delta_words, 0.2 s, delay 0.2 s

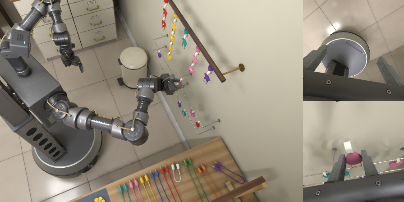R 208 1130 717, 81 47 35, 40 0 -92, 33. L -469 1340 956, 0 100 0, 93 0 -36, 110. Base. Camera 2085, 4 88 47, 100 -4 0

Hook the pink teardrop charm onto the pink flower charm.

R right 9 up 51 near 9 tipaway 0 close 1 L right 0 B500500500
